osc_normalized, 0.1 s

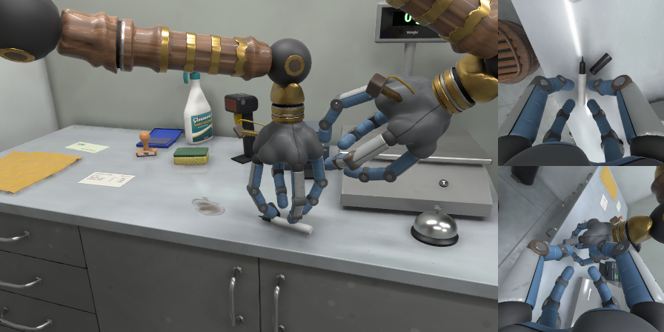R 730 -165 194, 11 80 -59, 99 -1 17, 49, tips 0 -34 179, 35 0 179, 0 34 179, -35 0 179. L 771 -53 48, 0 0 -100, 77 64 0, 43, tips 0 31 179, 31 0 179, 0 -31 179, -32 0 179. Camera 82 -337 430, 82 44 -36, 46 -89 -3

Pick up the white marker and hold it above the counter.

[0.000, 0.000, 0.000, 0.000, 0.000, 0.000, 0.49, 0.000, 0.000, 0.000, 0.000, 0.000, 0.000, 0.000, 0.000, 0.000, 0.000, 0.000, 0.000, 0.000, 0.000, 0.000, 0.000, 0.000, 0.000, 0.56, 0.000, 0.000, 0.000, 0.000, 0.000, 0.000, 0.000, 0.000, 0.000, 0.000, 0.000, 0.000]
